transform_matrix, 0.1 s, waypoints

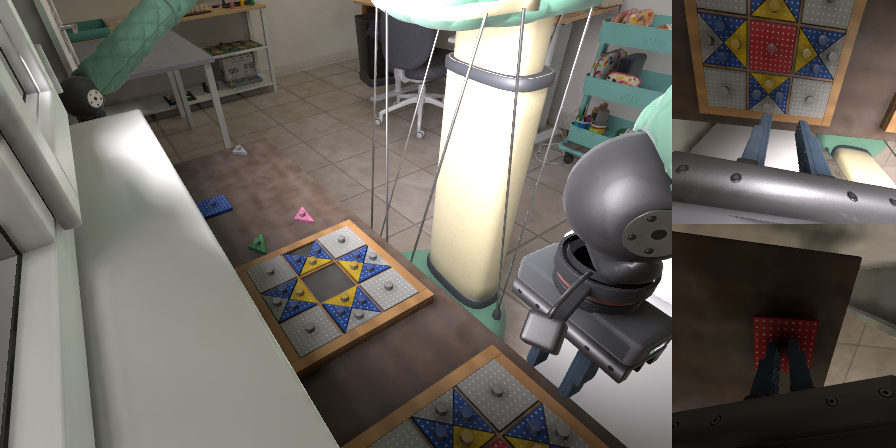R 798 -259 34, 0 0 -100, 44 -90 0, 12. L 362 629 131, 0 -1 -100, 0 -100 1, 28. Base. Camera 636 751 502, -30 -74 -60, -90 42 -7
right matrix: 0.900 0.436 0.004 0.798 0.436 -0.900 0.001 -0.259 0.004 0.001 -1.000 0.034; gripper: 0.012
left matrix: 1.000 0.001 0.000 0.362 0.001 -1.000 -0.005 0.629 0.000 0.005 -1.000 0.131; gripper: 0.028
base: 0.000 0.000 0.000

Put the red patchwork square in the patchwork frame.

right matrix: 0.894 0.448 0.003 0.790 0.448 -0.894 0.003 -0.260 0.003 -0.001 -1.000 0.047; gripper: 0.000
left matrix: 1.000 0.001 0.000 0.362 0.001 -1.000 -0.005 0.630 0.000 0.005 -1.000 0.131
